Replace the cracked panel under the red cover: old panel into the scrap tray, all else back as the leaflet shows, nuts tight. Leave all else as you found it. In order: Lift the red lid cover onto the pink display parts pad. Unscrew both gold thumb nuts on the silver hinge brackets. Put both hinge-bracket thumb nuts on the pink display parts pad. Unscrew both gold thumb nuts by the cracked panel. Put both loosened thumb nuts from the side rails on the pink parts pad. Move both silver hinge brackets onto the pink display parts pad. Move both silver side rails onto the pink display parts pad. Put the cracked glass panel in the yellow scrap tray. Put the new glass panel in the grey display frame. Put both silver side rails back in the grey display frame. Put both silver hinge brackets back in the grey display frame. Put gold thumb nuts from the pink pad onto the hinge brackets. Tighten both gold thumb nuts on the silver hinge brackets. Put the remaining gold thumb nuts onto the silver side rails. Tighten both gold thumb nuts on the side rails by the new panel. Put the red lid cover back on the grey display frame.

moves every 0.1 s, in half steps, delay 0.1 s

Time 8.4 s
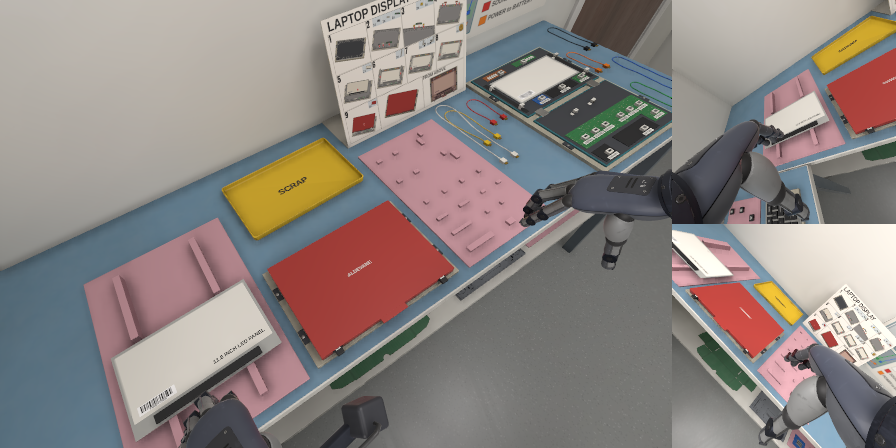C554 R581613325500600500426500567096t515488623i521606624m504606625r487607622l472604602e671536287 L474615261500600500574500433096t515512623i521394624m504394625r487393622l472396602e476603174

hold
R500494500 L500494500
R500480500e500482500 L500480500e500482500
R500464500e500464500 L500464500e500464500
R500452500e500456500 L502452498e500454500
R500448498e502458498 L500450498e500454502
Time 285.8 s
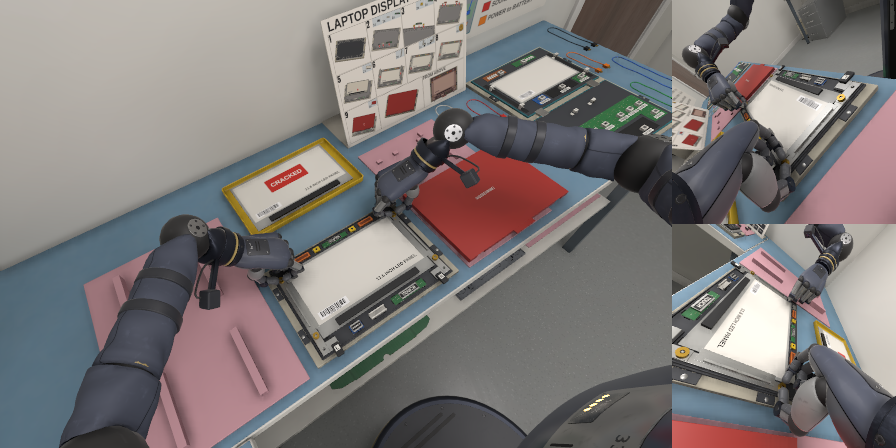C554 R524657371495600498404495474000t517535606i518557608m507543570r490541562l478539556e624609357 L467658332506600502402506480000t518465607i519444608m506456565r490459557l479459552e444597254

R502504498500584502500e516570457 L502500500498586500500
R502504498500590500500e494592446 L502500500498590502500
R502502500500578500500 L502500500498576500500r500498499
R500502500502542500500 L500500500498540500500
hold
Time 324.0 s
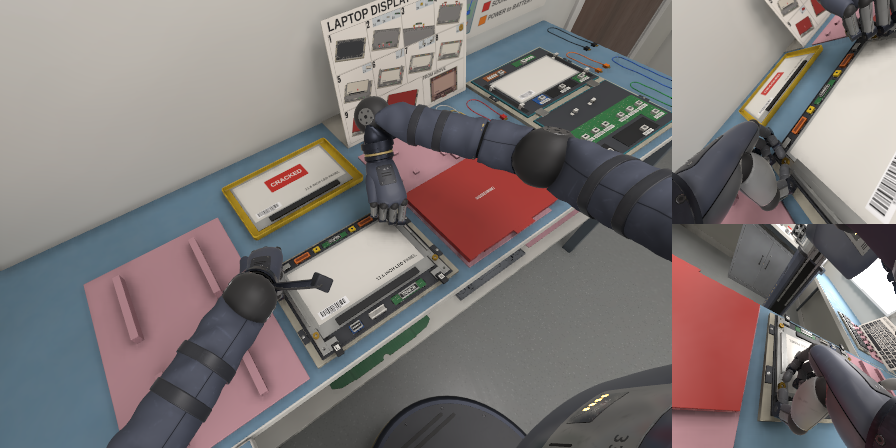C554 R524658369502600494523493403001t517535607i518558608m506544574r490540566l479539560e579603357 L466658331499600506516506402001t517465607i518442609m506457574r490459566l479461559e439604230

R502500500500508500500t500498500i500497500e510494506 L500500502500508500500t501498498i501504497r500500499
R500502500500530500500t501502498i501496498r500500499l500500499e530504509 L502502500498530500500t501494495i501507495m500500497r500500497l500500497
R500502502500556500500m500500498r500501498l500500498 L502502500498556500500t501494496
R500502502500568502500t501505498i501496498m500500497r500500497 L502502502500568500500t501496498i501505497m500500497r499500497e486452509
R500500502500568502500l500500498 L502500502500568500500i501506497m500500497r499500497l501500498e489446521
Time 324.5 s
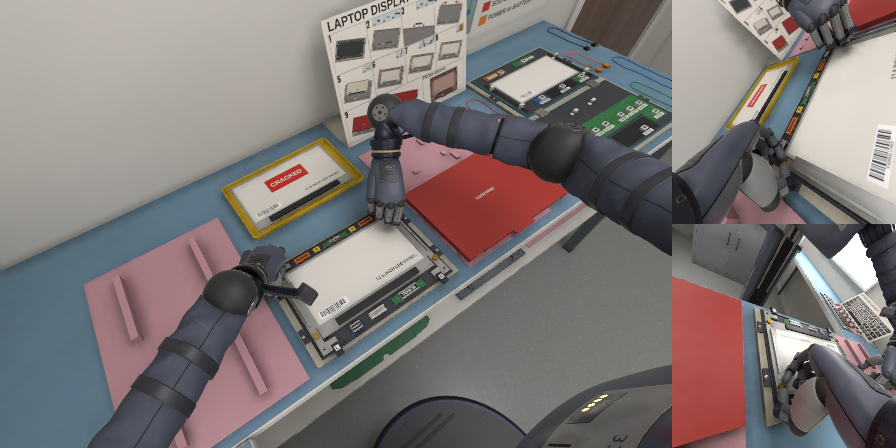C554 R524658370501600494500494400001t517534606i519556608m506544573r490540565l479539559e586603359 L466658332501600505493506400000t518465605i518443608m506457572r491460564l479460557e437600230

R502500502500564500500m500500498r500500498l500501498 L500500502500564500500t500495498m500500497l501499498
R502502502498564500500 L500500502500562500500t500493497i501508497m500500497r500500497l500499498
R502502502500570502500 L500502500500570500500t499492496m500500497r500499497l500500498
R502502502500578502500 L502502500502580500500t499491496i502509496m500500497l500500498
R502502502500586500500 L504502500500586498500i502510495m500500497r500499497l500499498e525518567
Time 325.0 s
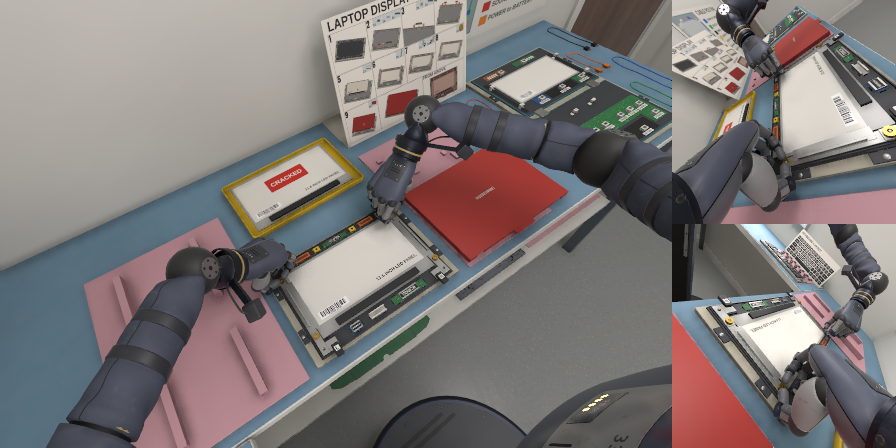C554 R524658370496600496435494424001t516534606i519556608m506544570r490540562l479540556e607608360 L466658332504600504430505429000t519464606i518443608m506457567r490459560l479460554e437596237

R502502502500592500500 L504504498500590498500i502510494m500499498
R504504500500592502500e577506484 L504504500500594500500t500491495i502511494m500499498r500499498l500499499
R504504498500590502500e561528473 L504504498498594502500t499490495m500499499r500499499e549492600
R502504496500590502500e536558460 L502504498498592502500t499489494i502511493m500499499l500500499
R502504496500592500500e512584447 L502506496498592502500
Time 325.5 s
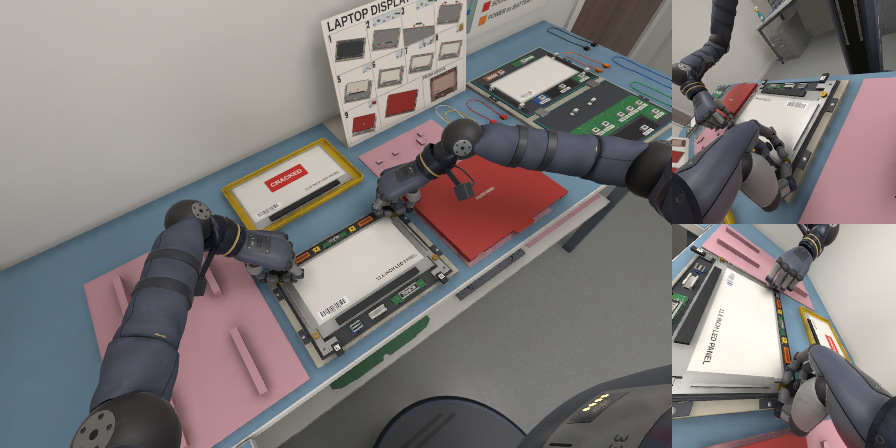C554 R524658371494600500401494490000t516535606i519556608m506544570r490540562l479540556e627611356 L467657332507600501400507497001t520465606i520443608m506456564r490458557l478458552e447598259

R502504498500594500500t503506498i500495498m500500498r500501498l500500499e490584448 L500506496498594502500
R502504500500572500500 L500504498498570500500
R500502502502534500500t504507497i501494496m500500497l500500498 L500504498498532502500
Lm500500499r500499499
Rt503508496i501493496r500501498
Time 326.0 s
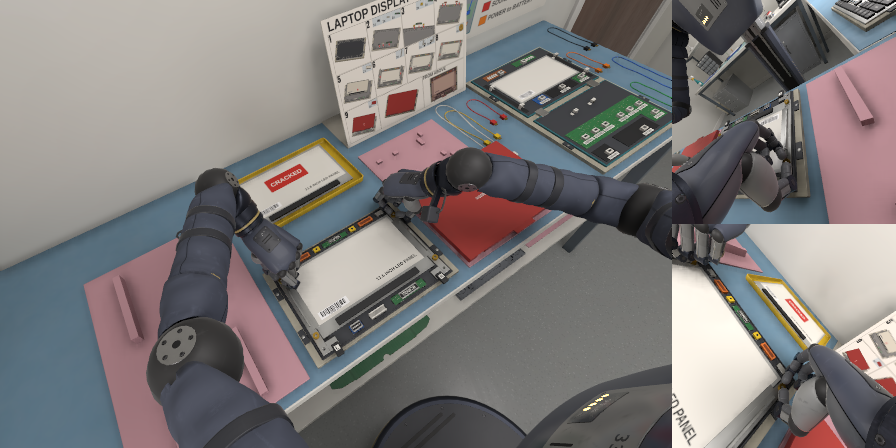C554 R525657371494600503416494553000t516535606i519556608m506544568r490541561l478540555e627626346 L468658332506600497419507558001t520465606i518443608m506455563r490458557l478459551e461595277

R500504500500500500500m500500499l500501499 Lt497490495i502511494
Rt502504498i501496498r500500499 Lt498495497i501505497
Rt500499500i500501500m500500501r500499501l500500501 Lt500501500i500499500m500500501r500501500
Rt500498500i500502500m500500501l500499501 Lt500502500i500498500
Rt500497500i500503500 Lt500503500i499497500
R500498498t500495500i499504500 L498498498t500505500i499495500
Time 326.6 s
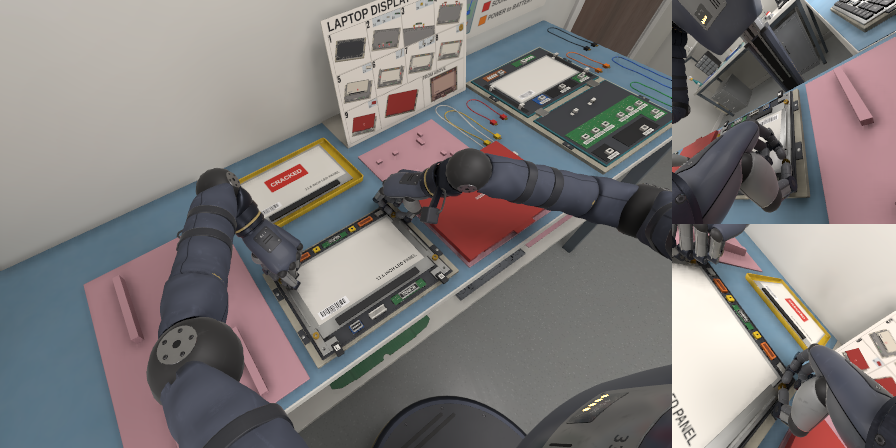C554 R525658371495600503416494553002t517533606i519557608m506544567r490541560l478540555e627626346 L468658332505600497419506559002t520466606i518442608m506455563r490458556l478459551e461595277

R500490498t500492500i499510500m500500502r500500502l500500501 L498490500t499508502i499490500m500501503r500501502l500501502
R500476500t499486501i498517500m500500504r500500503l501499502 L500478500t497515501i498483500m500501507r500501506l500501503
R500464502t498484508i497523509m500500505l501499503 L502464500500498500500t495517508i497478509m500502507r500501506l501503504
R512458505500506498500t499482516i498526518m500500504r500500502 L512458503500480500500t497519514i498475517m500500506r500501503l501501505
R529462511498514498500t501474516i499526515m500500503r500500502l500500502 L529462511500452502500t499525516i499474515m500500504r500500502
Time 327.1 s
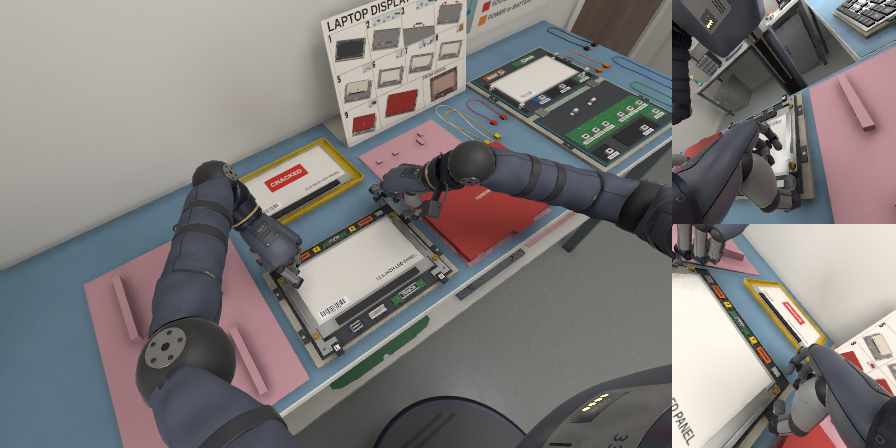C554 R525653371494600504416493554025t516519608i516575610m506544571r490541563l479539557e626625347 L468653332505600497419506558025t518481609i516425610m506456569r490459561l478460554e459593276

R543470518498520498500t502474509i500518507l500500502 L543470516498428504500t502525509i501482507m500500503r500500502l500499503e453492446
R551476522498524498500t501483502i500512499r500500502 L553478522498412504500t500518502i501488500l500500502
R557480523498526498500t499492499 L557480523500404502500t498509499i500495499m500500501r500500502
R557482525496528496500r500499501 L559482523502400502500r500500502e455496430
R553482524496526496500 L555482521502406502500l501500501e466486448
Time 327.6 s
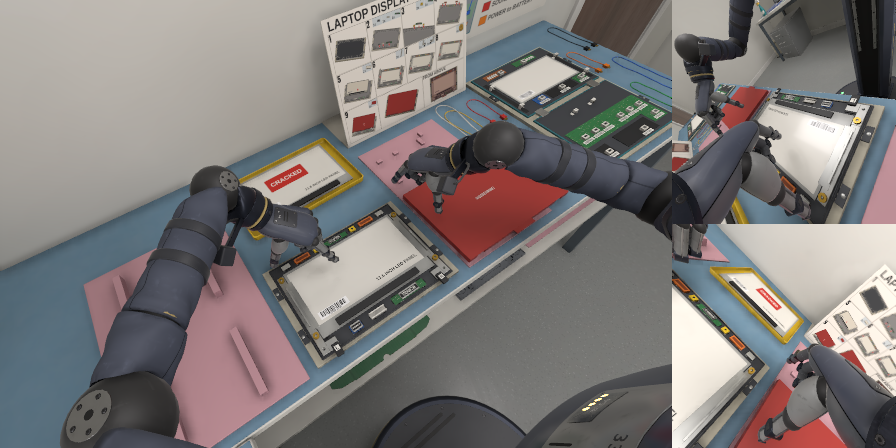C554 R538645377497600502429496571071t516489623i515605624m506544574r490541565l479539559e633620348 L481645337502600498401502485071t516512623i515395624m506457574r490459564l478461559e448592263

R547484520498522498500 L551484520502418502500e474466463
R543488518500520498500 L547486520500424502500e483454481
R541490516498520498500 L541488518500430502500
R537490516498518498500 L539490516502436502500
R537490516500516498500 L539490514502438500500e505480512
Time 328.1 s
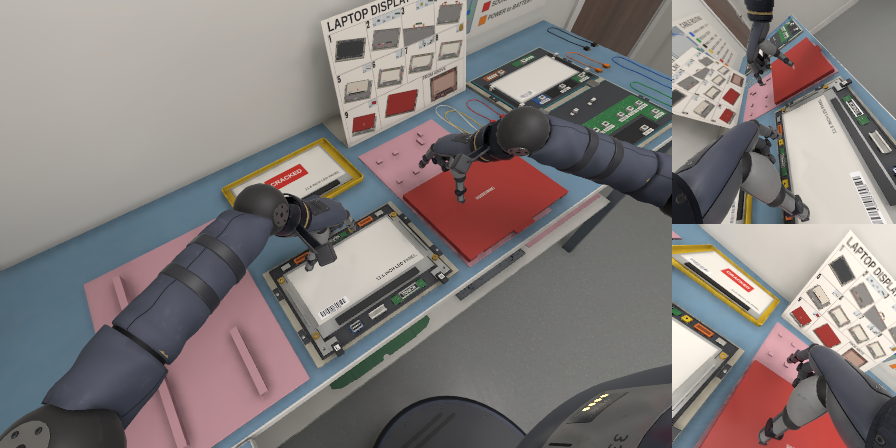C554 R551641382499600500445499584072t515488623i515606624m506544574r490540566l479539559e641616347 L493641343500600499437499423072t515512623i515395624m506457574r490459566l479461559e442583255

R537490516500518498500 L541492514500436500500e511522518
R541492516500520498500 L543494518500430500500e526560533
R543494518500520500500 L543494522502424500500e536564544
R549494522500522500500 L549492524502414500500
R555492523500526500500 L555490523500404500500
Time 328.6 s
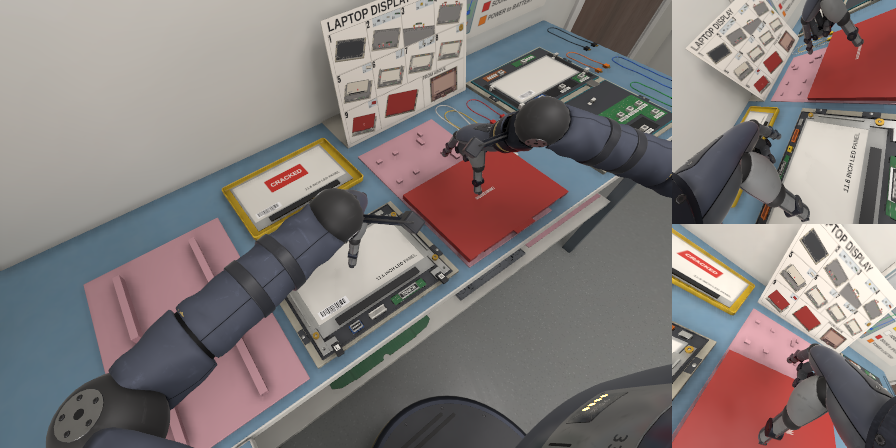C554 R562639386499600500461499592072t515488623i515606624m506544574r490540566l479539559e647612346 L505639347500600500497500400072t515512623i515395624m506457574r490459566l479461559e447589262

R559492523500528500500 L559490525500400502500e591500602
R559492523498528498500 L559492527498400502500e609494603
R557492525498528500500 L559492525498402500500e618484595
R557492525494532502500 L559492523498404496500e620462583
R559494525480540507500 L555494521497414480500e595458558
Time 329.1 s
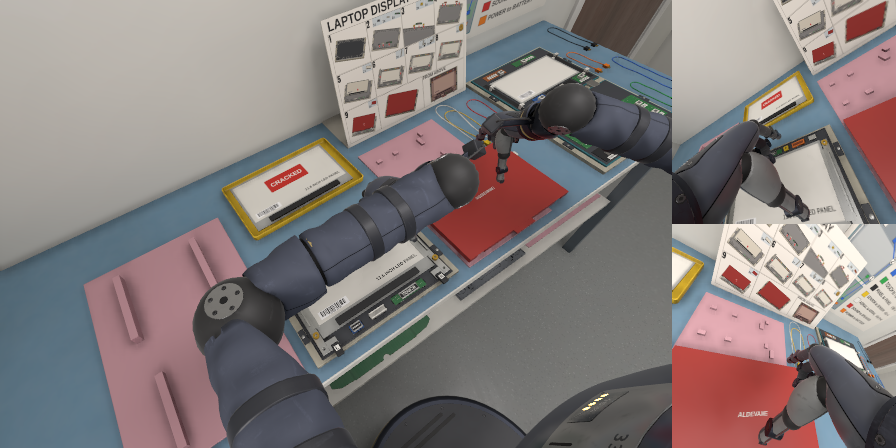C554 R578637393499600499487501599072t515488623i515606624m506544574r490540566l479539559e656606343 L521637354502600500578499437072t515512623i515395624m506457574r490459566l479461559e472590287

R559496527465550516500 L549496522498424462500e558460531
R557498529455556520500 L543498520500432452500e527474513
R555498527451558522500 L543498518504438446500e510492506
R555500525451560522500 L545500518503440444500e498502498
R557500525451560522500 L545500518503440444500e492514494
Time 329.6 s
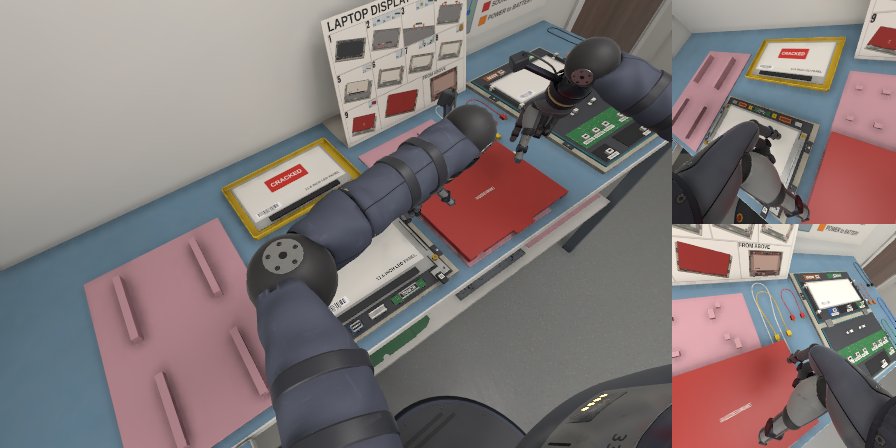C554 R592636399478593472528534590072t515488623i515606624m506544574r490540566l479539559e658603342 L534636360534594510594467493072t515512623i515395624m506457574r490459566l479461559e486583295

R555502523451556522500e498488506 L543502516506444446500e486516493
R551504520455552520500e502480506 L539502514506448450500e480518491
R543502516465542516500e506478506 L533502511502458460500e488518491
R531500511474530511500e504484504 L524502507501468470500e490508494
R516498505486518507500 L514500503501482484500e490498494
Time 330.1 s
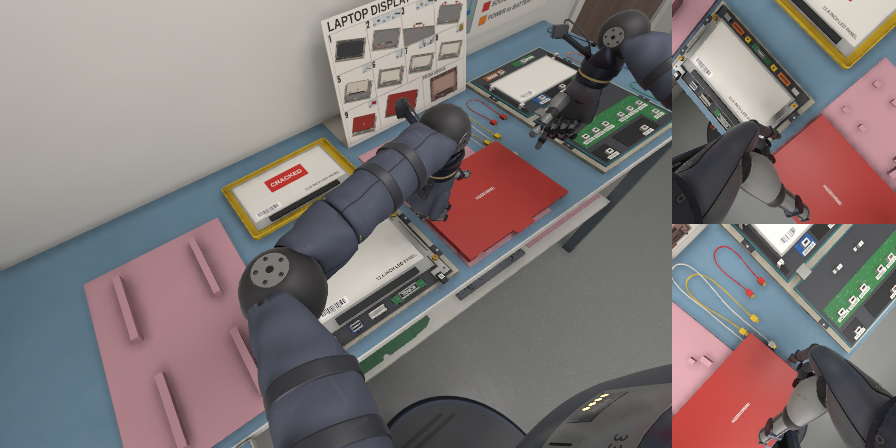C554 R604636404442569456552573545072t515488623i515606624m506544574r490540566l479539559e658600344 L547636365561569537562428532072t515512623i515395624m506457574r490459566l479461559e483587294

Le496498498
hold
R500500500
hold
Li501500500m500500504r500501501
Li503500500m499495523r500503512l500501504
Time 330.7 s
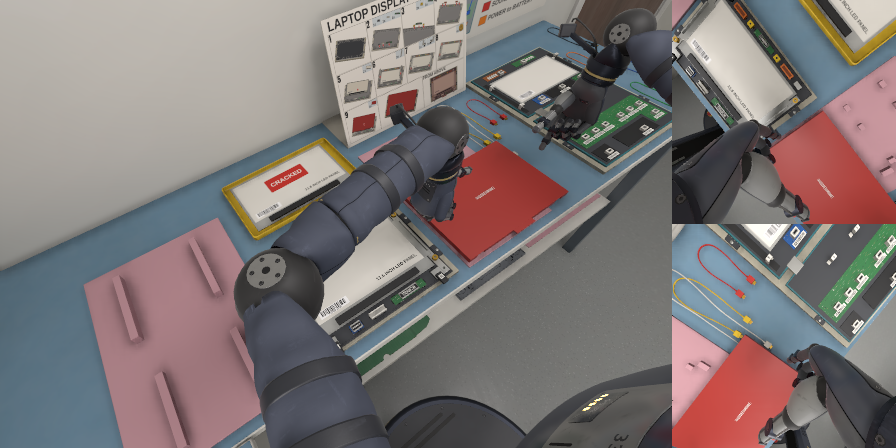C554 R606635405436564457553577536072t515488623i515606624m506544574r490540566l479539559e658599344 L549635366563565543554424537072t515512623i515395624m506457574r490459566l479461559e482586293

Li505499500m498472544r498492538l500500525
Li505499500m497448544r495456554l497477546
Lm498448527r495432542l492442540
Lm501467508r498442518l493442520
Lm501482501r502475501l496460499
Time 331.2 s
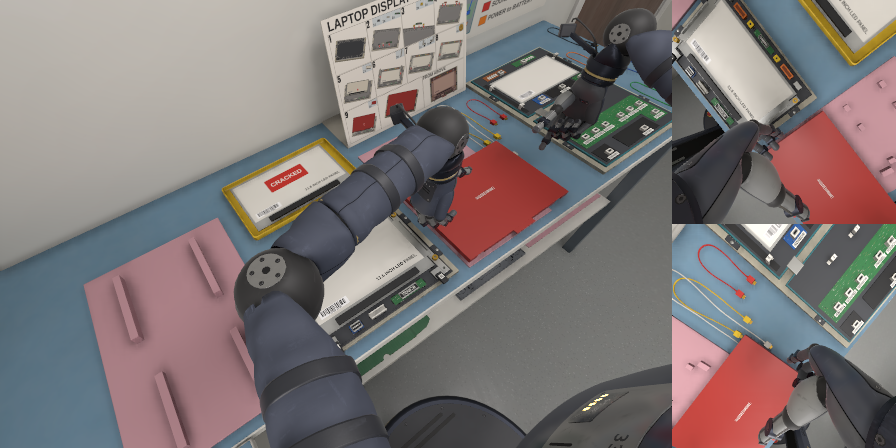C554 R606635405436564457553577536072t515488623i515606624m506544574r490540566l479539559e658599344 L549636366563565543554424536096t515512623i521394624m503406625r485411624l474425609e482586293

Lr502491498l499482494
Lm500494500
Ll500495497
Ri501500500m500500503r500500501 Ll500498499
Ri503500500m499504520r499498511l500500502
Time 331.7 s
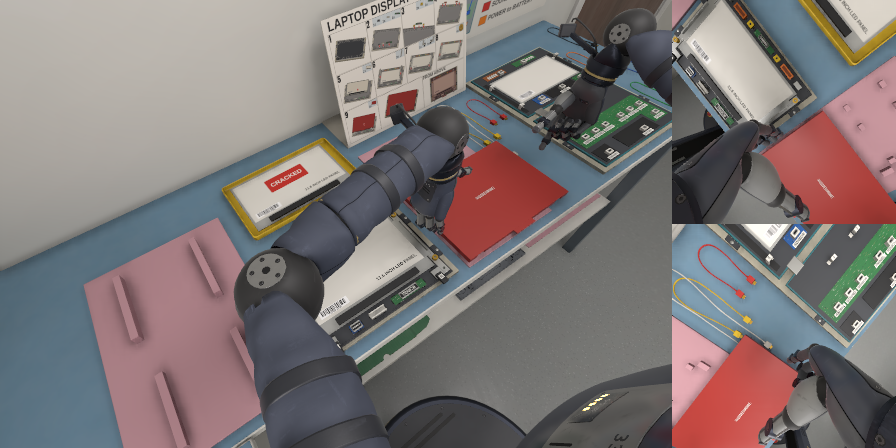C554 R606635405436564457553577536072t515488623i515606624m506544574r491540566l479539559e658599344 L549636366563565543554424536096t515513623i521394624m504394625r487393622l472397603e482586293

Ri505500501m498525543r498508536l501500523
Ri505500500m498549546r495541553l497520545
Rm499557530r498565543l493556543
Rm500536509r499558520l491561522
Rm500520500r501527502l494546498
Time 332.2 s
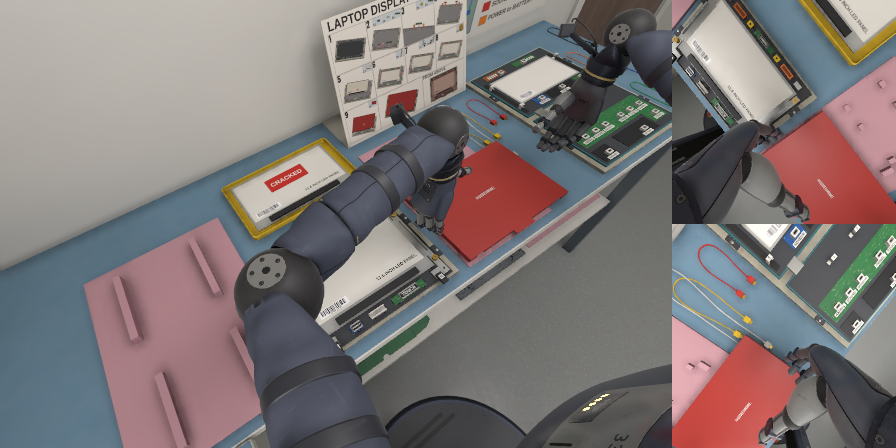C554 R606635405436564457553577536093t515488623i521605624m504586625r486573620l476557605e658599344 L549636366563565543554424536096t515513623i521394624m504394625r487393622l472395602e482586293

Rr501511498l501515495
Rr500505499l501507496
hold
hold
hold
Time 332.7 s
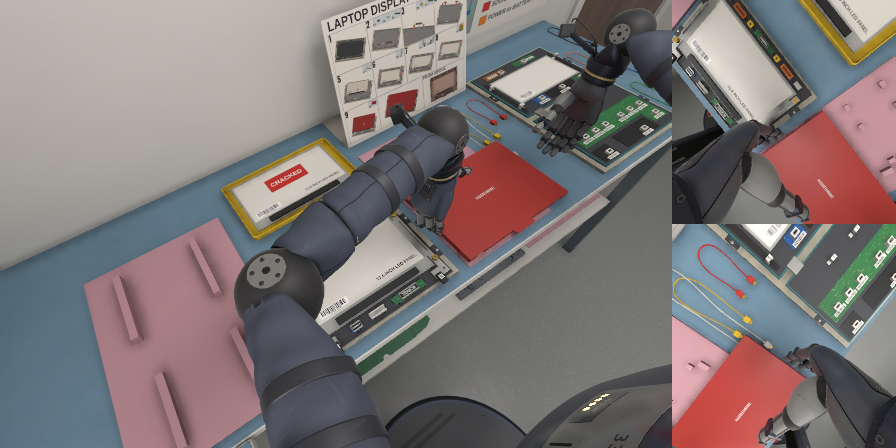C554 R606635405436564457553577536096t515488623i521605624m504606625r488607622l472603603e658599344 L549636366563565543554424536096t515513623i521394624m504394625r487393622l472395602e482586293

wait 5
R496522498 L502520500
R494542496 L504542502
R496546496 L504546502
R498536498 L504536504
R494524494 L508524504
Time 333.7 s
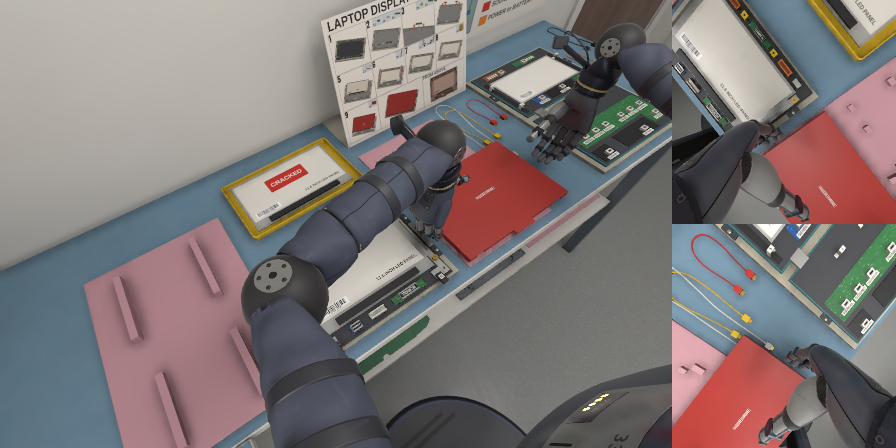C554 R605642404436564457553577536096t515488623i521605624m504606625r488607622l472604602e658601343 L549642366563565543554424536096t515513623i521394624m504394625r487393622l472395602e484590293

R488514491 L512514507
R483506487 L514506509
R483502489 L514502509
R486494491 L512496507
R488492493 L512490507502500498500
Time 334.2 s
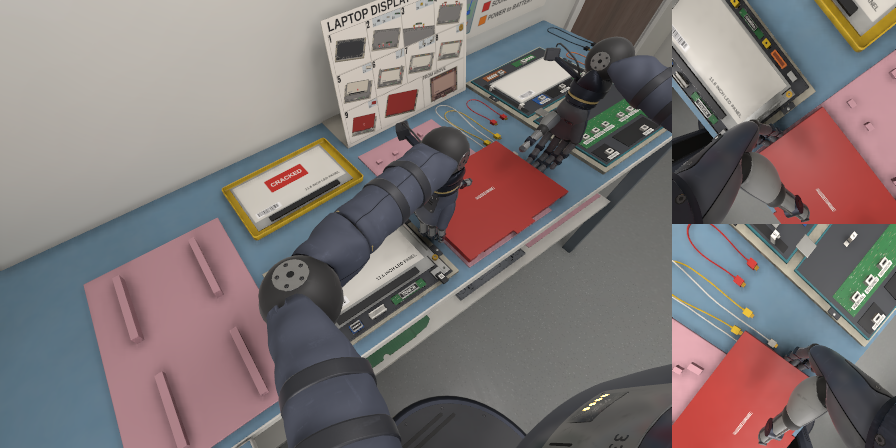C554 R603646402437565458554576536096t515488623i521607623m504608624r488607622l472604602e658603342 L552646368563565542554424537096t515513623i521393623m504392625r487393622l472395602e488592294

R490486494m500495502 L510484506i500503501m500503501
R492480494i500495502m500494502 L508478504i500505502m500506502
R494472494i500494502m500492502r500497501 L508470502i500506502m500507502r500503501e498482502
R494466496i500493503m500491502 L508464502i500507503m500508502e496476502
R494464496i500492503m500490502r500496501 L506462502i500508503m500509502
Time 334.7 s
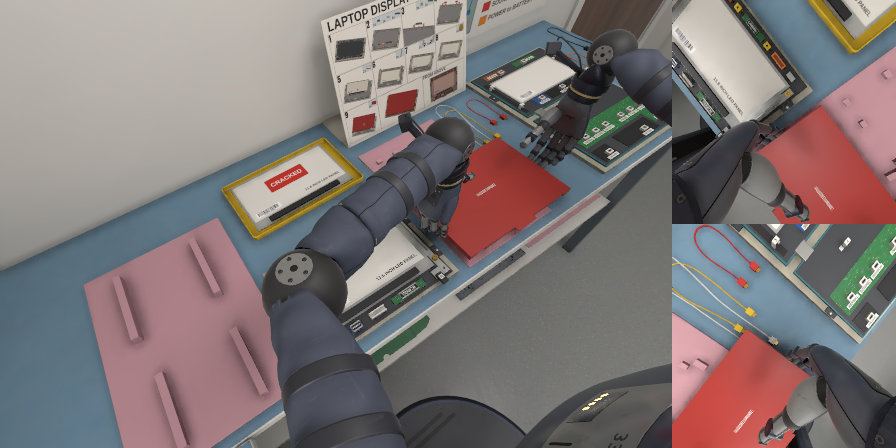C554 R602642402437566458554575537096t515488623i521610622m504611624r487609621l472604602e659601343 L553642369562566542555425537096t515513623i521390623m504389624r487391621l472395602e489589295

R494468496i500490503m500490502 L506466502i500508503m500510502r500504501
R494480496i500490503m500490502 L508478502i500509503m500510502
Ri500490503m500490502 Lm500510502
Ri500489503r500498500 Li500509503m500510502
Ri500488503m500490502 Lm500510502
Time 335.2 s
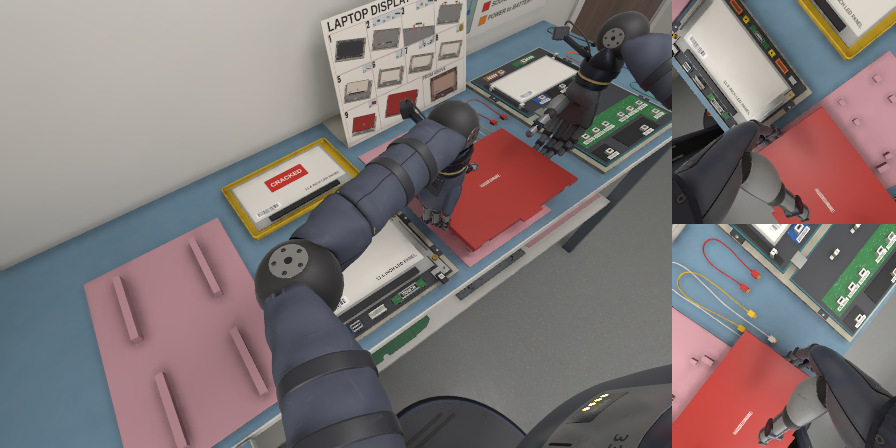C554 R603635402437566458555575537096t515488623i521607623m504608625r487606622l472604602e659600344 L552636369562566542555425537096t515512623i521392623m504391625r487393621l472395602e488586296

Ri500487503 Lm500511502
Ri500486504 Li500509503
Rm500491502r500501500 Lm500512502
Rr500502500 Li500509503
hold
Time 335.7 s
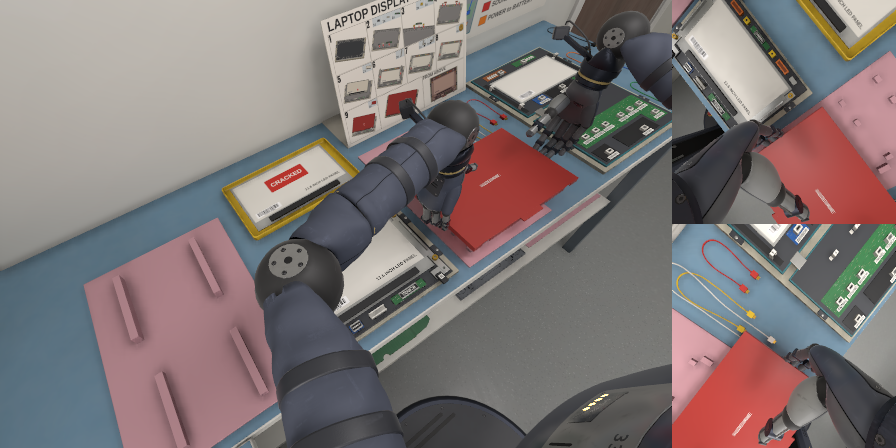C554 R603635402438566458555575537096t515488623i521604625m504606626r487606622l472604602e659599344 L552636368562567542555425537096t515512623i521394624m504392625r487394622l472395602e488585296

hold
R469500479m500492501 L492496490m500512502
R446500464 L471496475i500509502
R424498449i499487503 L448494460r500500501
R411496440 L436494451
R403498434e484508509 L425494445e413504446
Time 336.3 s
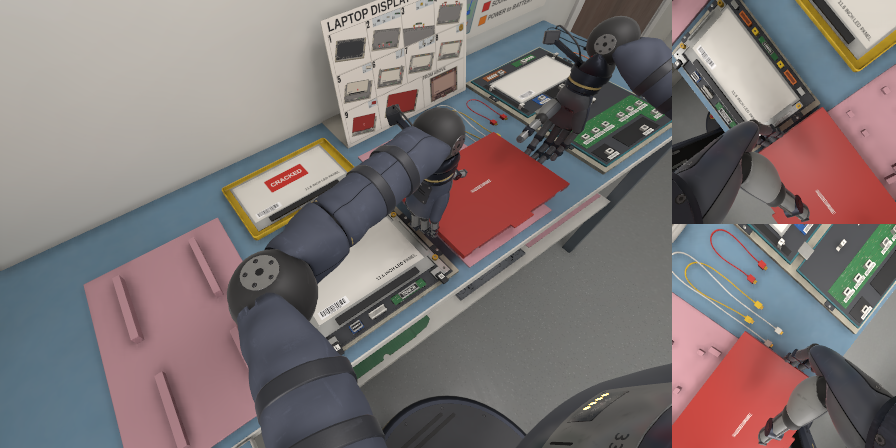C554 R597635398438566459555575537096t515488623i521604625m504606626r487607622l472604602e658601344 L546636364561567542555426538096t515512623i521394624m504393625r487394622l472395602e478586291

R399500433e479510513 L423494443m500512502r500501500e415500438
R399498431 L421494444r500500499
R399498429 L419494444504502496500i500510503
R397498431m500493501e455522520 L419494444i500512503m500512502
R397498431496498508500e449518522 L421494442i500513503
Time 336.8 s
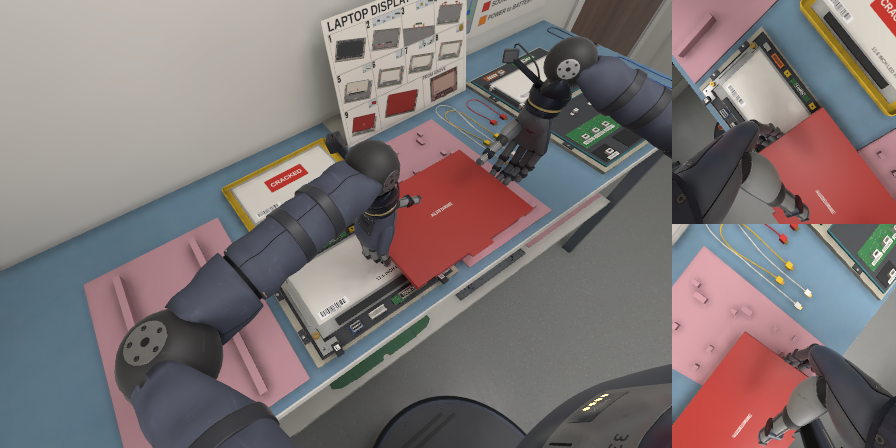C554 R573635383438567459555575537096t515488623i521604625m504606626r487607622l472604602e650606347 L522635349561567542555425537096t515512623i521394624m504393625r487394622l472395602e456586274

R397496429e443518523 L421494442i499514503m500512502
R399498429i500487503e435514525 L421494444
R399498431m500493501 L421494446
R399498431 L423496445504502496500
R407498434e427514517 L432498449i500512503
